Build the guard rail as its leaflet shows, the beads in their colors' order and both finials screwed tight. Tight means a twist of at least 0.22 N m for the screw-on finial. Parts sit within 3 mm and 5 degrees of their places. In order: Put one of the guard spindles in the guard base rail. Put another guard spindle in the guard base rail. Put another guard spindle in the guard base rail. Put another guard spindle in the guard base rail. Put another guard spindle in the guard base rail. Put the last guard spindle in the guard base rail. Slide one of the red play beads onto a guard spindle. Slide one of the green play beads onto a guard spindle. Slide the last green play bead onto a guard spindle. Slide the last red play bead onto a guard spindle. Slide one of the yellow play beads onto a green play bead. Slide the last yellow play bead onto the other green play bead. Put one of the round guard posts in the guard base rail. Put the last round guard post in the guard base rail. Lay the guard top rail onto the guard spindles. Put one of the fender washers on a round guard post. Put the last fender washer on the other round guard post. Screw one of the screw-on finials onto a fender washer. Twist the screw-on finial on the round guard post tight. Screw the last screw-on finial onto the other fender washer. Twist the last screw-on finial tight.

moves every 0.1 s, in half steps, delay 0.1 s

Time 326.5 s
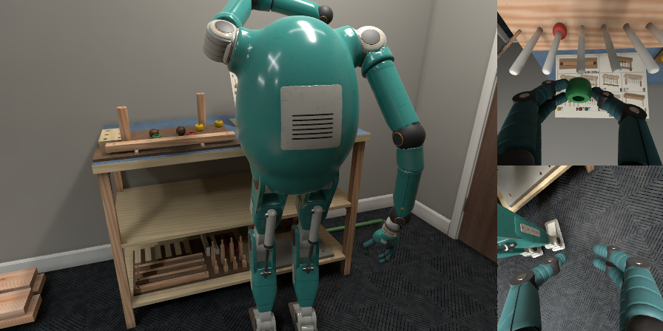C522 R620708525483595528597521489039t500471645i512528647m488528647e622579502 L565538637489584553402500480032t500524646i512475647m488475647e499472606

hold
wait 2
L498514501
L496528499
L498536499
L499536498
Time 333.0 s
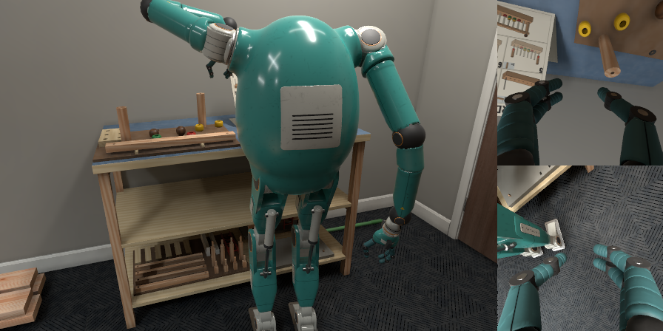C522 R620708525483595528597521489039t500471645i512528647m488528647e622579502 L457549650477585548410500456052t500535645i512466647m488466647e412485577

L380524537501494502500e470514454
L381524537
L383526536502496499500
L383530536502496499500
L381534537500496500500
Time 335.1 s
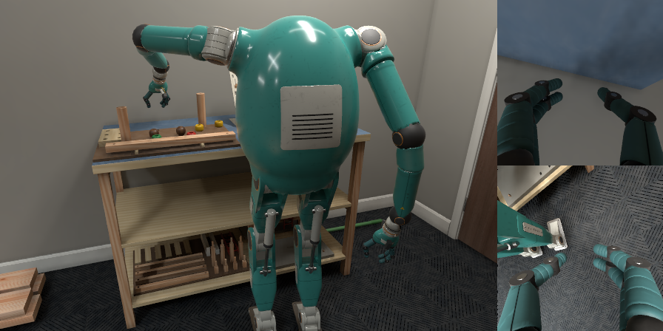C522 R620708525483595528597521490039t500471645i512528647m488528647e623579503 L383585673469584545418500443053t500535645i512466647m488466647e408507578

B497487515
B496482520
L502498499 B495478524
B494474528
B493471532
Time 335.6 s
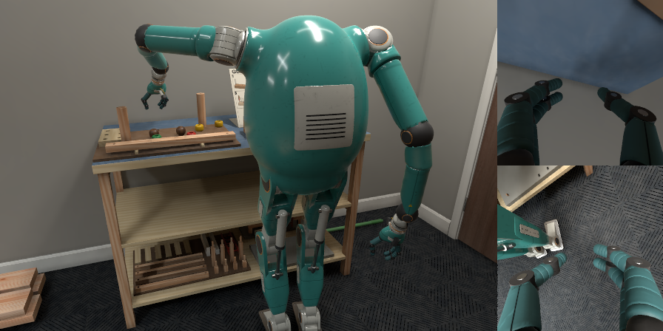C522 R630708530481595526598521497039t500471645i512528647m488528647e636579509 L383585661466584543422500437053t500535645i512466647m488466647e415507566

B493468535
B493466538
B492464540
B492463541
B492462542
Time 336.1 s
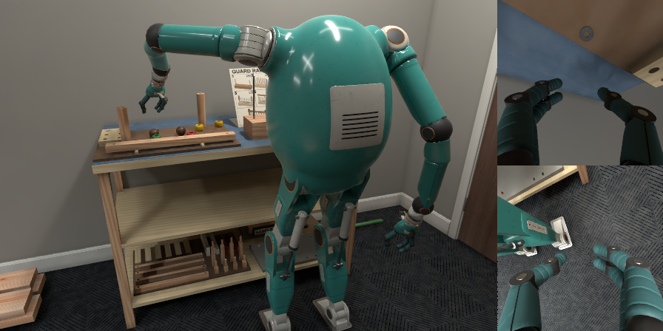C522 R649708542477595523597521510039t500471645i512528647m488528647e659579523 L386585637460584537432500427053t500535645i512466647m488466647e432507548

B492462542
B492463542
B492464541
B493465539
B493467536
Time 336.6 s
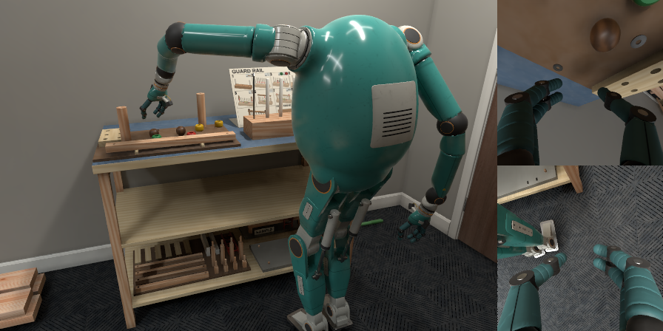C522 R668708559474595519594521526039t500471645i512528647m488528647e680579541 L393585611455584531444500417053t500535645i512466647m488466647e452507531

B494470533
B494473530
B495477526
B495481522
B496485517
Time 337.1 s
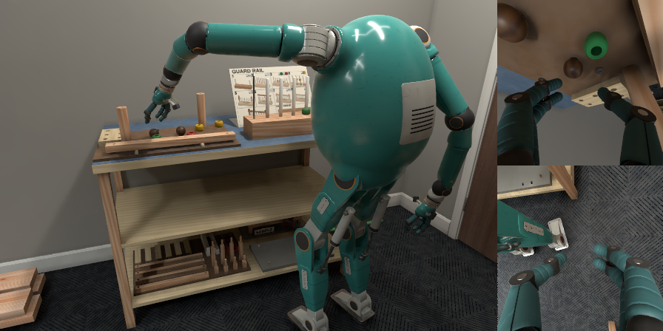C522 R681708575472595516591521537039t500471645i512528647m488528647e693579556 L402585593451584525454500411053t500535645i512466647m488466647e468507521

B497489512
B499494507
hold
hold
hold
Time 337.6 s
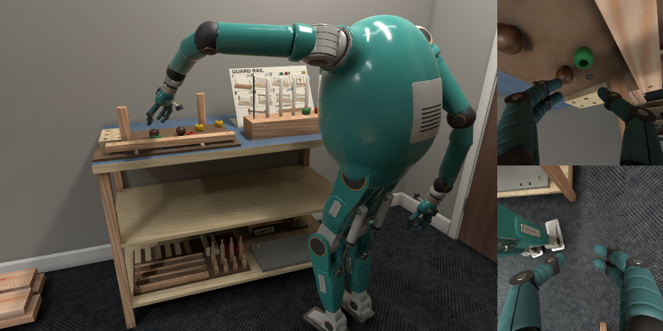C522 R683708578471595515590521539039t500471645i512528647m488528647e696579559 L404585589451584524457500410053t500535645i512466647m488466647e471507519

hold
hold
hold
hold
L503518495
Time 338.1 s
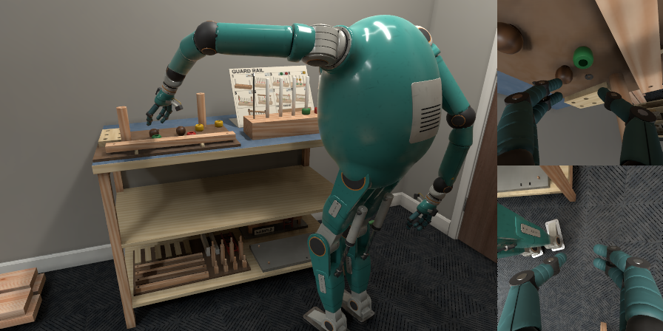C522 R683708578471595515590521539039t500471645i512528647m488528647e696579559 L404585589451584524457500410053t500535645i512466647m488466647e471507519

L504534493500498500500
L503538495
L499526498
L502516499
L502506499
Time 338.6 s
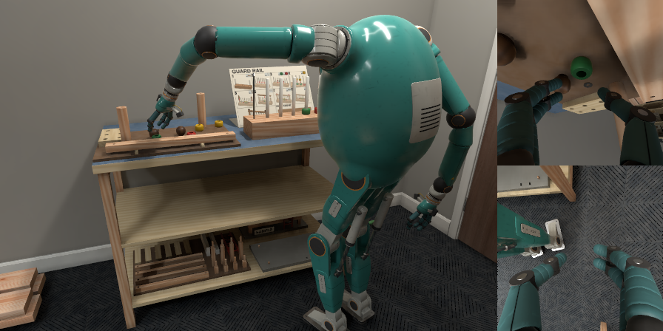C522 R683708578471595515590521539039t500471645i512528647m488528647e696579559 L404592588451584523458500409053t500535645i512466647m488466647e471510520

hold
hold
hold
L498514501
L498528499
L499540498
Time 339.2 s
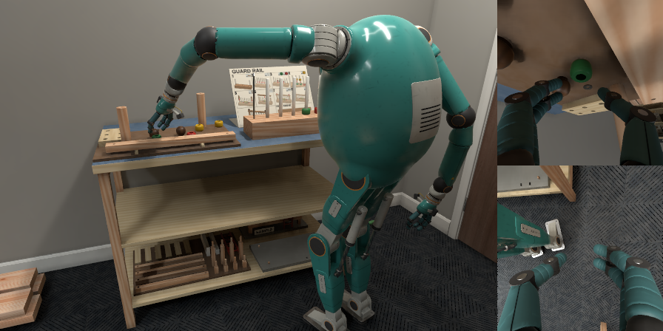C522 R683708578471595515590521539039t500471645i512528647m488528647e696579559 L404594588451584523457500410053t500535645i512466647m488466647e471512521

L499542498
L501534502
L498518501
L500506500
hold
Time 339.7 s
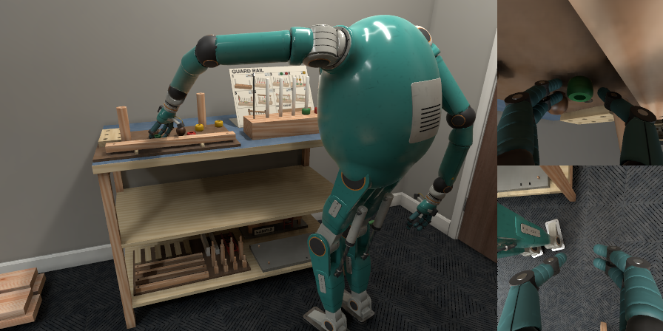C522 R683708578471595515590521539039t500471645i512528647m488528647e696579559 L404602588451584523457500410053t500535645i512466647m488466647e471516522

hold
L500502500t500496500i500504500m500504500
Lt500495500i500505500m500505500
Lm500505500
Lt500495500i500505500m500506500
Lt500495500i500505500m500506500
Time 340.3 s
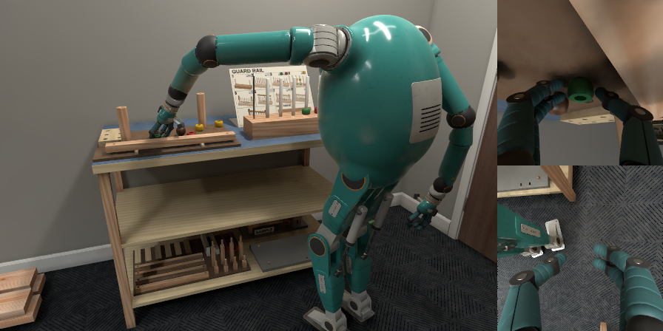C522 R683708578471595515590521539039t500471645i512528647m488528647e696579559 L404602588451584524457501410042t500529645i512469647m488472647e471516522

Li500505500m500506500
Lt500495500i500505500m500506500
Lt500495500i500505500m500506500
Lt500501500i500505500m500501500
Lt500501500i500506500
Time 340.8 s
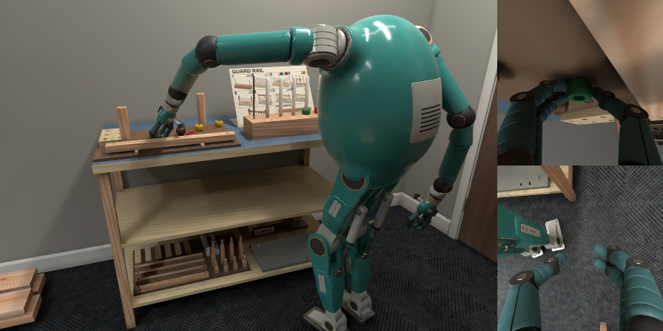C522 R683708578471595515590521539039t500471645i512528647m488528647e696579559 L404602588451584524457501410034t500526646i512473647m488476647e471516522

Li500506500
hold
Li500502500
Lt500496499i500503499m500504499
Lt500492498i500505498m500506498
Lt500490498i500508498m500508498
Lt500491498
hold
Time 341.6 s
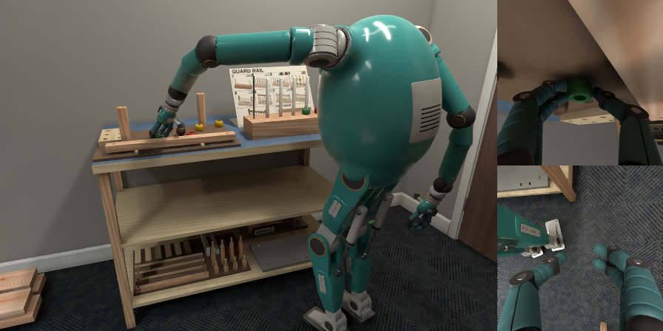C522 R683708578471595515590521539039t500471645i512528647m488528647e696579559 L404602588451584524457500410031t500525645i512476647m488478647e471516522

Li500508498m500507498
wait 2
L500490500
L500474500500502500500
L507450502501510502500t500493498i500506499m500506499
L522432505500518500500t500494498i500505499m500505499e502452467
L550418510500522500500e505440455
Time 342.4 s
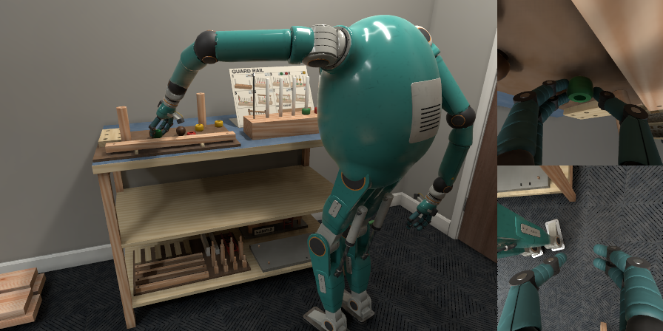C522 R683708578471595516590521539039t500471645i512528647m488528647e696579559 L406593588452584527451500413031t500525645i512476647m488478647e471510518

L576412513500524500500e509438446
L593418515500522500500
L604424519499520498500t500493498i500507498m500506498
L609430521499516498500t500492498m500507498
L613432522499514498500
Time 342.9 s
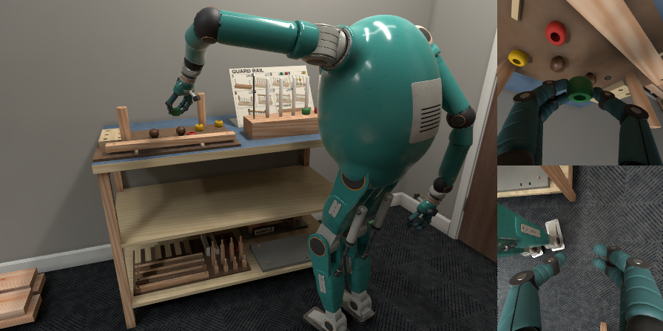C522 R683708578471595515590521539039t500471645i512528647m488528647e696579559 L431571593458583536436500424031t500525645i512476647m488478647e474496505

L615438522500514500500i500507498
L617442521500514500500
L617444521499512498500
L618446523499512498500e505470511
L620448525499512498500
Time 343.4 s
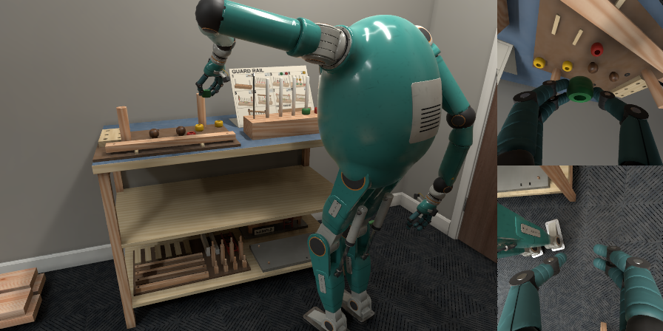C522 R683708578471595515590521539039t500471645i512528647m488528647e696579559 L463555599463583541427500432031t500525645i512477646m488478647e476489503

L620450525499512498500
L620450523500514500500
L620450523500514500500
L620450523499514498500
L620450525499512498500e513460573
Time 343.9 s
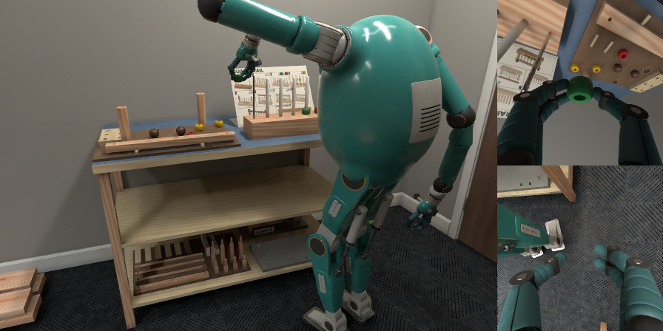C522 R683708578471595515590521539039t500471645i512528647m488528647e696579559 L496541605468583545419500442031t500525645i512477646m488478647e477483515

L618452525500512500500t500493498i500506499m500505499e522454583
L619452527498512501500i500505499e527454588
L619454527499512498500t500494499e538454589
L620456531499514498500m500505499
L618460533500518500500
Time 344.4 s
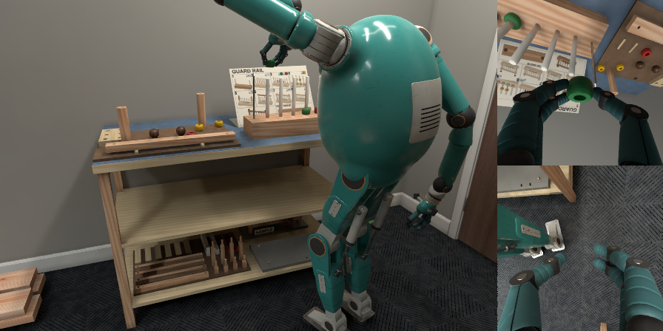C522 R683708578471595515590521539039t500471645i512528647m488528647e696579559 L528529612473584548413500451032t500526646i512476647m488478647e485470539

L617462538500520500500
L602474542500522500500
L580490547500526500500e540490558
L542514549499524498500e517512541
L507538550501520498500e497530528
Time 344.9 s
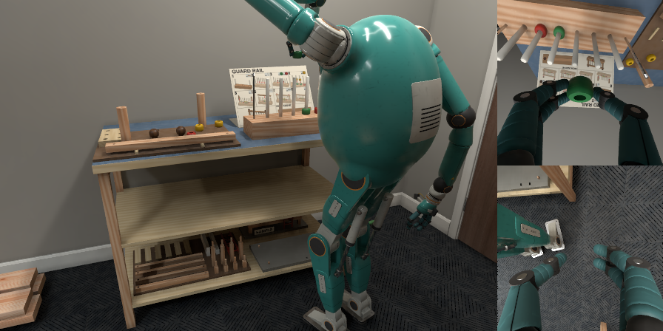C522 R683708578471595515590521539039t500471645i512528647m488528647e696579559 L552525625484584552404500472032t500526646i512476647m488478647e497465557

L488560549501516498500t500492497i500506498m500506498
L486562543502514499500t500493498i500505499m500505499
L492552525t500492498i500506499
L498532509t500494498i500505499
L500514500500502500500
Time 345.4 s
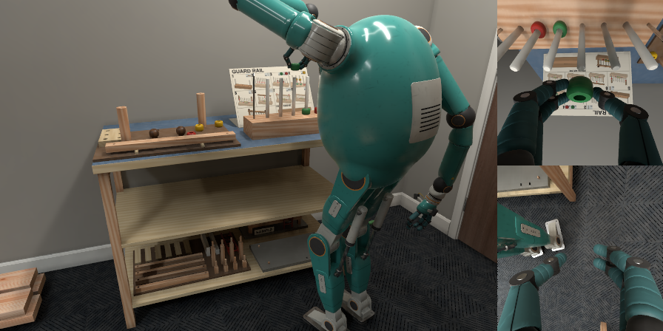C522 R683708578471595515590521539039t500471645i512528647m488528647e696579559 L550538632489584554402500479031t500525645i512476647m488478647e495475563

L499506498
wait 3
L500500500
hold
hold
L498514501498500499500
L499528502497500497500
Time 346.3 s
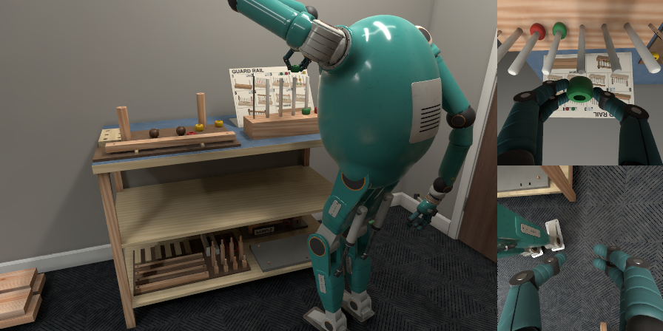C522 R683708578471595515590521539039t500471645i512528647m488528647e696579559 L550539632489584553402500480032t500525645i512476647m488478647e494476563

L499534502
L500536500
L500542500
L500550500
L500560500
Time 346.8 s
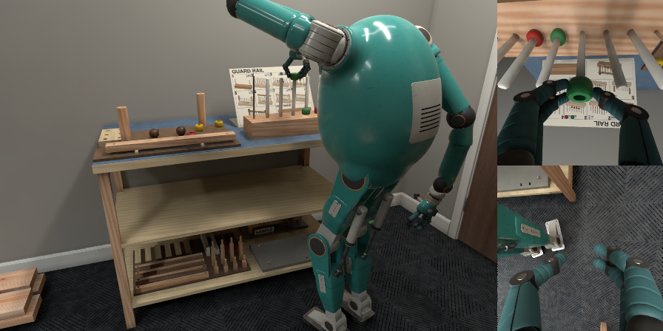C522 R683708578471595515590521539039t500471645i512528647m488528647e696579559 L550549633490585552402501480032t500525645i512476647m488478647e493483566

L500572500e501538520
L500580500
L502586499
L500588500
L500584500
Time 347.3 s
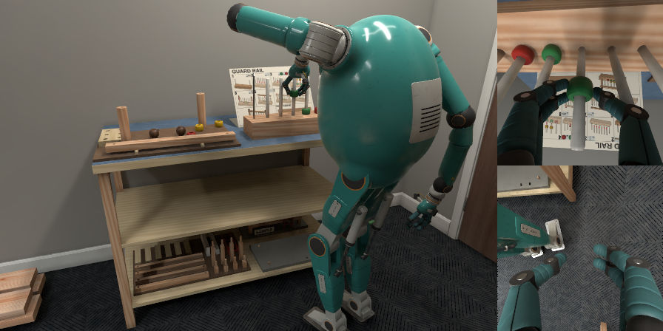C522 R683708578471595515590521539039t500471645i512528647m488528647e696579559 L550573633490585552402501480032t500525645i512476647m488478647e493497572

L499570498
L499554498
L500534500
L500520500
L500510500
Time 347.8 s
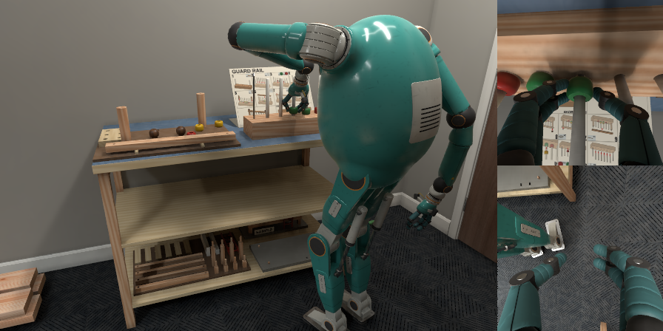C522 R683708578471595515590521539039t500471645i512528647m488528647e696579559 L550585633490585552402501480032t500525645i512476647m488478647e493507574

hold
hold
hold
hold
hold
L500502500496500499500
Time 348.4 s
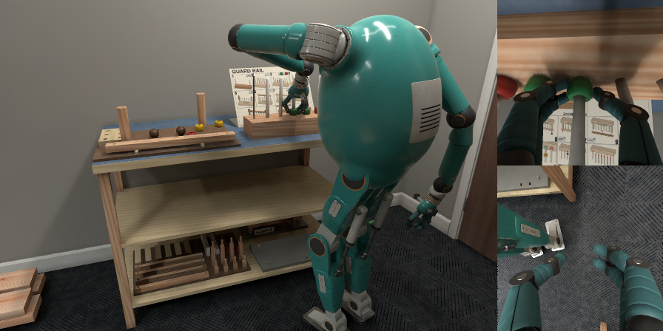C522 R683708578471595515590521539039t500471645i512528647m488528647e696579559 L550586632490585552402501480032t500525645i512476647m488478647e493507574

L500502500495500497500t500496499i500504499m500504499
L502502501497500497500t500499500i500501500m500501500
Lt500501500i500499500m500499500
L500500500t500502500i500498500m500498500
Lt500503500i500496500m500496500
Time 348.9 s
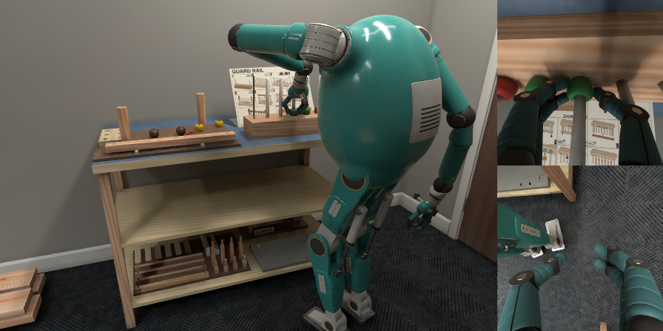C522 R683708578471595515590521539039t500471645i512528647m488528647e696579559 L550587632492586550402502480035t500528645i512475647m488476647e493507574

Lt500503500
Lt500502500i500497500m500495500
hold
hold
hold
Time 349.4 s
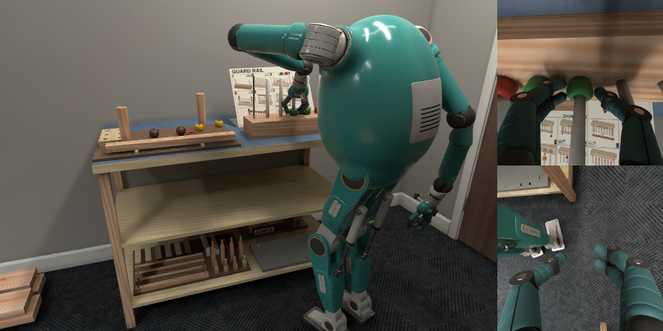C522 R683708578471595515590521539039t500471645i512528647m488528647e696579559 L550586632492586550402502480041t500530645i512471647m488472647e493507573

L499498498
L500486492
L502470483t500504500i500496500m500496500e498472494
L505448470t500506500i500494499m500494499
L508426459500498500500t500505500
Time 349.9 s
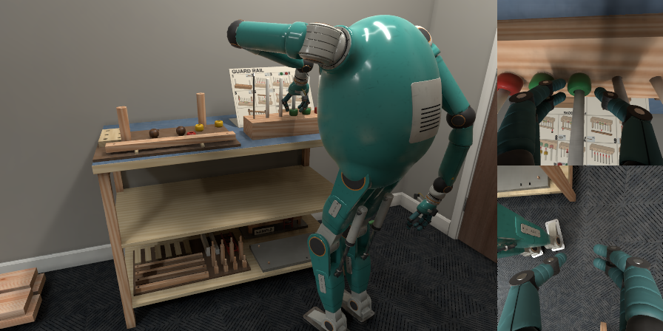C522 R683708578471595515590521539039t500471645i512528647m488528647e696579559 L551580629492586550402502480047t500533645i512469647m488468647e492502572

L509404456500492500500i500497500
L510388458498488501500m500499500
L511380462499488502500e514406474
L512378466501490502500e516404467
L511376470500490500500
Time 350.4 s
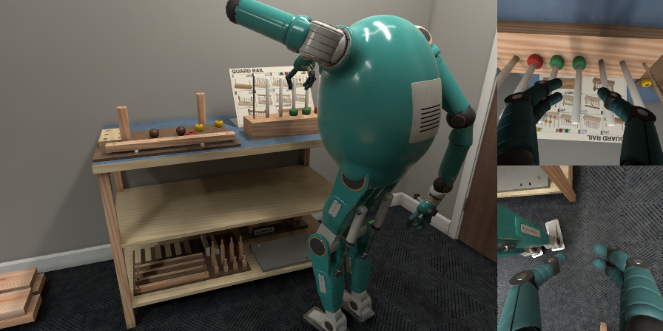C522 R683708578471594516590521539039t500471645i512528647m488528647e696579559 L553550618487586550404502472053t500535645i512466647m488465646e493480564

L504378474498488501500
L485386483498486501500
L463400491500484500500
L427434506501482502500
L399468518501482502500
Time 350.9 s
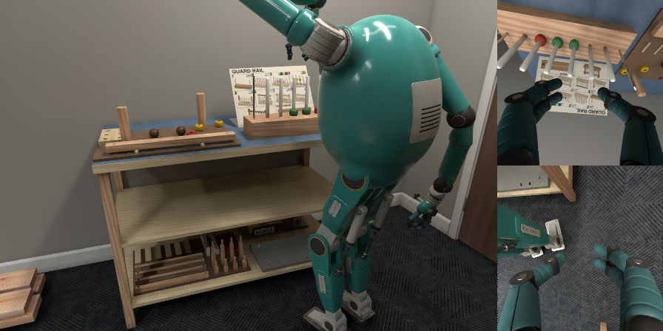C522 R683708578471594515590521539039t500471645i512528647m488528647e696579559 L545523614480586548409501459053t500535645i512466647m488466646e492466550

L385502528500484500500e460526448
L382522533501486502500
L383536536501488502500
L385544536502490501500
L387550533501490502500
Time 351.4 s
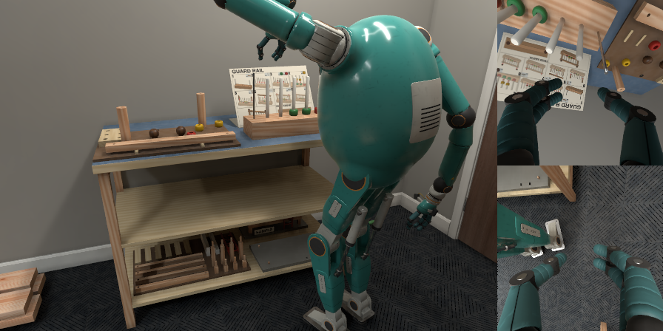C522 R683708578471595515590521539039t500471645i512528647m488528647e696579559 L514529623474585545414501448053t500535645i512466647m488466646e482477539

L388554529501490502500
L391556524502490501500e482536480
L391560516502488501500e484534479
L392562507502488501500e484534479
L394570497500488500500
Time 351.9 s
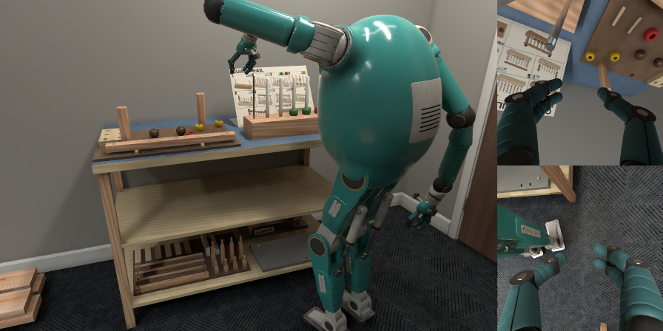C522 R683708578471595515590521539039t500471645i512528647m488528647e696579559 L484545628469585542420501440053t500535645i512466647m488466646e477487534

L395570484501488502500
L402570472501488502500
L410576457502486501500
L419576444502486501500
L426578430501488502500e493524448
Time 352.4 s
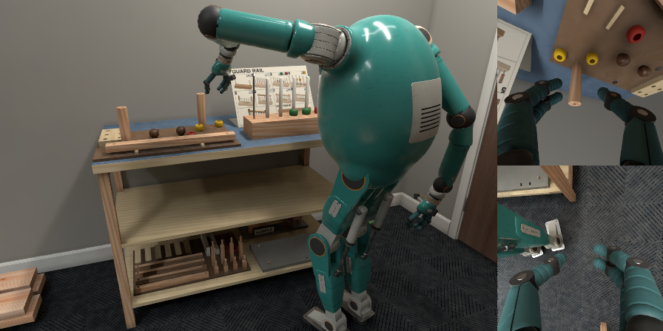C522 R683708578471595515590521539039t500471645i512528647m488528647e696579559 L458565619463585539428500431053t500535645i512466647m488466646e473498525

L433576424501490502500
L437578423500492500500
L442580428500492500500
L452570442501490502500
L467560459501488502500
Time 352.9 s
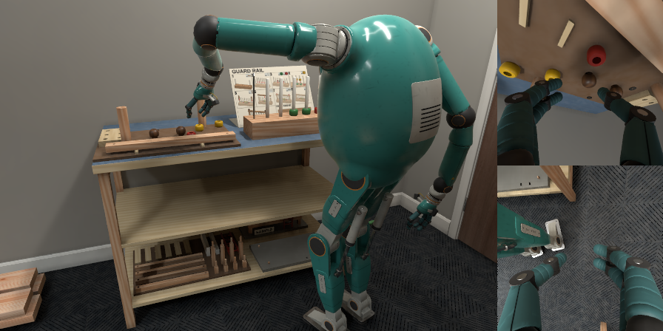C522 R683708578471595515590521539039t500471645i512528647m488528647e696579559 L441585600459584535434500425053t500535645i512466647m488466646e472504513

L484544479
L496528493
L498512499500498500500
L500506500
hold
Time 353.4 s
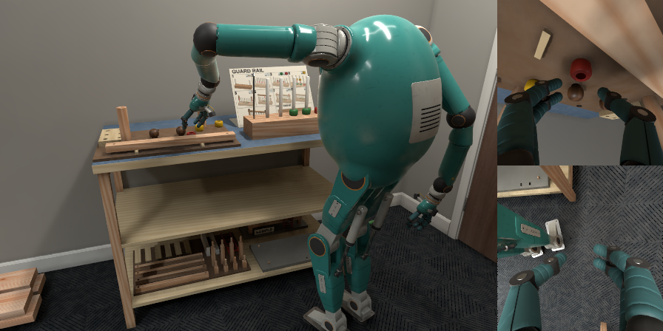C522 R683708578471595515590521539039t500471645i512528647m488528647e696579559 L439592598458584534437500422053t500535645i512466647m488466646e471508513

hold
hold
L498512501502502499500
L498526499
L499540498
L500544500e498518515
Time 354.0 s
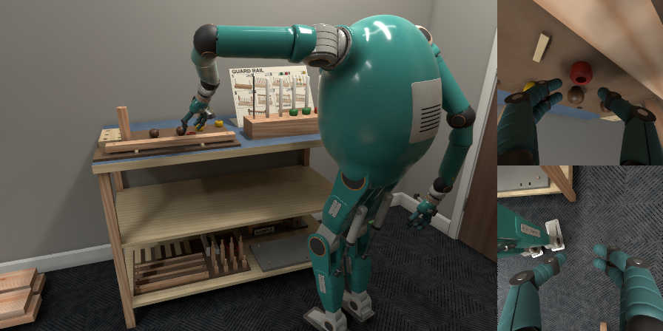C522 R683708578471595515590521539039t500471645i512528647m488528647e696579559 L438596597458584535437501423053t500535645i512466647m488466646e471511513

L500534500
L500518500
L500506500
L500504500
hold
